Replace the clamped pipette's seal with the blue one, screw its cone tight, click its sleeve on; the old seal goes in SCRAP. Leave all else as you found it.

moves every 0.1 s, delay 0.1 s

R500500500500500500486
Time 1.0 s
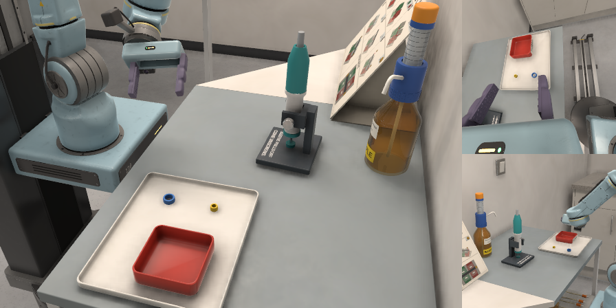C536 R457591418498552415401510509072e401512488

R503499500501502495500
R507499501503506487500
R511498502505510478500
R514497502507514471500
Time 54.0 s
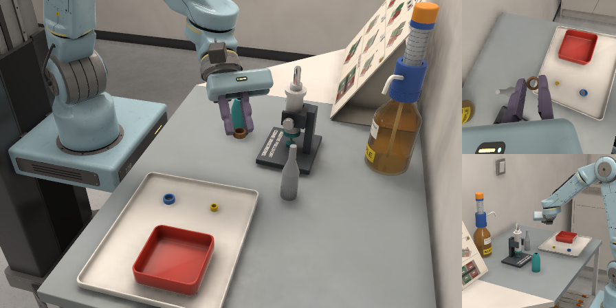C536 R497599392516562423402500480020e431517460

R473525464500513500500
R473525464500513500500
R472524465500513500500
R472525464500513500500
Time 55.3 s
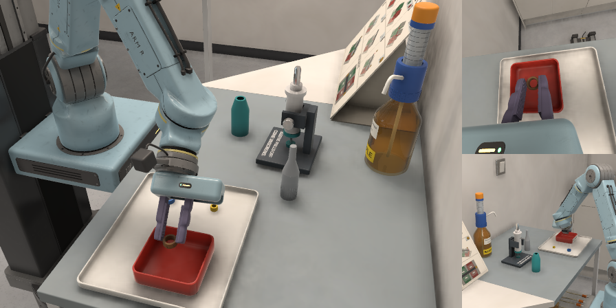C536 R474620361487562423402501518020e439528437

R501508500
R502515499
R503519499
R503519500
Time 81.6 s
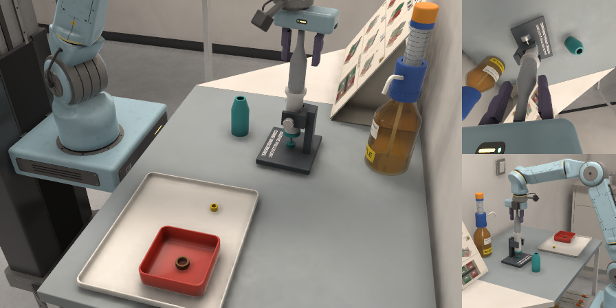C536 R524584439500600500403500524045e444522456

R500500492500457501500
R501500493500464501500
R501501496500475500500
R501500498500487500500
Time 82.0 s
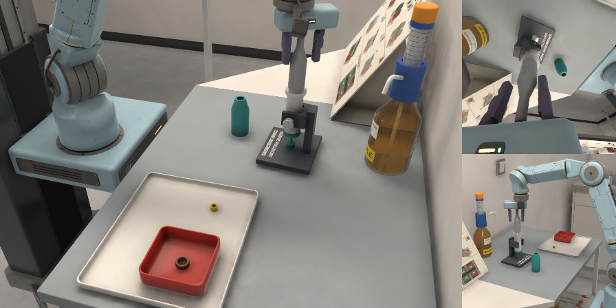C536 R524584437499600500404499474045e444523453

R502501500500495500500
R504502501
hold
hold
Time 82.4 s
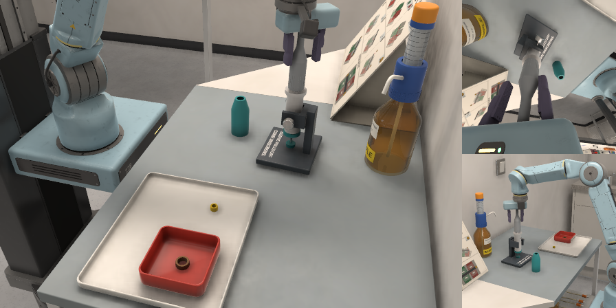C536 R525584437500600500406500466045e445524452

hold
R500500500500500500460
R500500500500500500460
R500500500500500500460
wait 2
R500500500500500500460
R500500500500500500467
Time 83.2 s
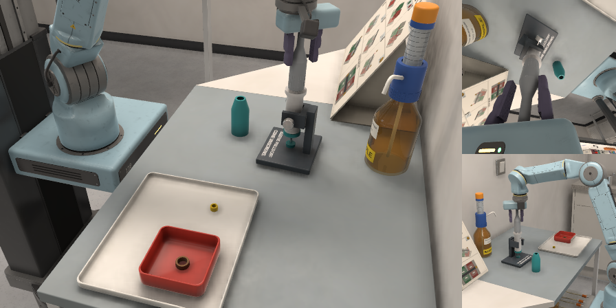C536 R525584437500600500406500466030e445524452

hold
hold
hold
R500500500500505500500
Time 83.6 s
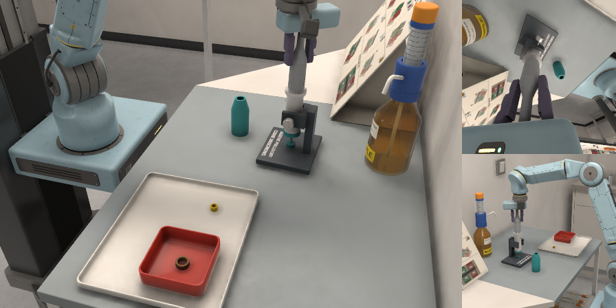C536 R525584437500600500406500466029e445524452

R500501502500513500500
R500501503500524500500
R501501505500537499500
R501501505500545499500
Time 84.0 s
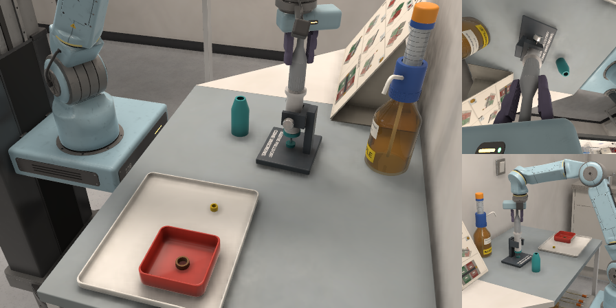C536 R525584438499600500400499493029e445523454

R502501506500548499500
R503501505500549499500
R504501505500549499500
R505501504500550499500e503501505
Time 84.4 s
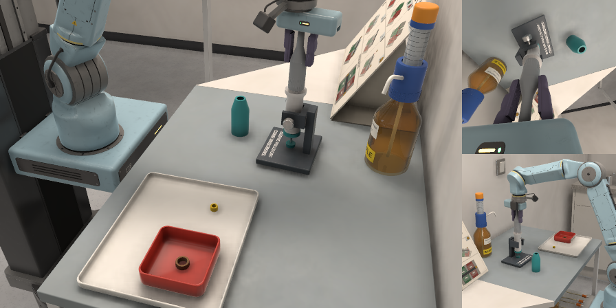C536 R526584440499600500421499562029e447523458

R506501503500550499500
R506501502499552499500
R507501501499552499500
R507501499499552499500
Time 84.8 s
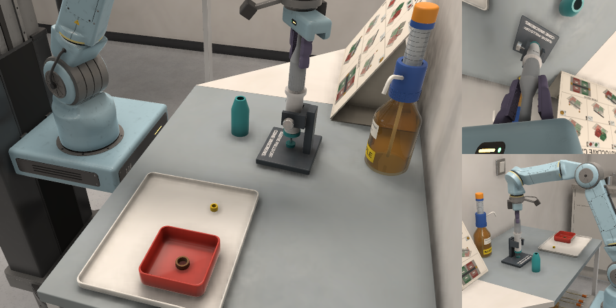C536 R528584442499600501486499599029e450524460

R507501498499552499500
R506501497499551499500
R505501496499553499500
R505501495499553500500
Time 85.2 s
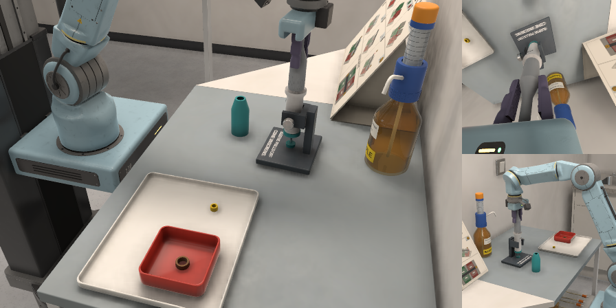C536 R531585441500600500561500579029e453524463

R504501494500553500500
R502501493500554499500
R501501493500554499500
R500501493500555500500
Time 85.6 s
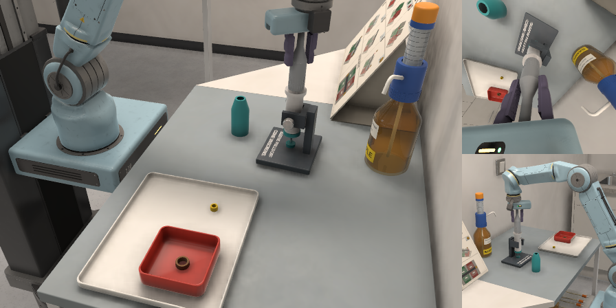C536 R532585438500600500599500510029e456525466

R499501493500555499500
R497501494499555499500
R496501495500554499500
R495501496500551499500e499498504
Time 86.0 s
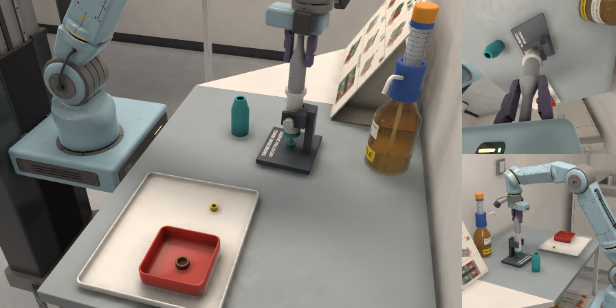C536 R532585436499600500581500442029e457526468

R495501497499546499500
R496501498499536499500
R498501499499522500500
R499501499499511500500
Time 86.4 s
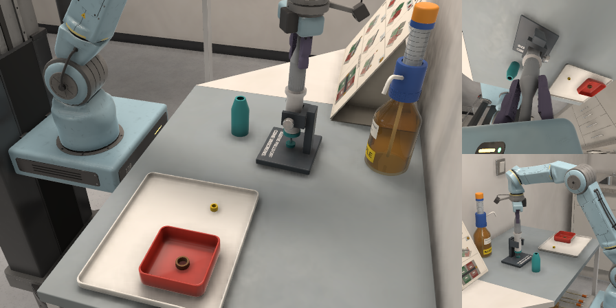C536 R529585435499600500523500403029e457525471

hold
hold
R500501499499500500516
hold
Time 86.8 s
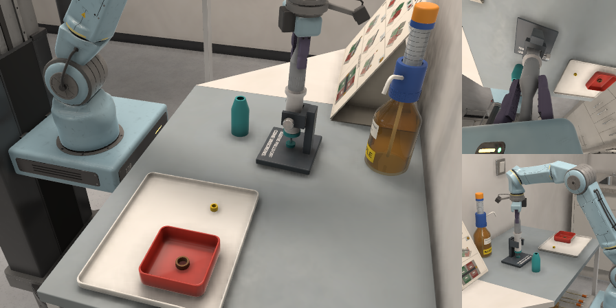C536 R529585434499600500517500401029e457525471

hold
hold
hold
hold
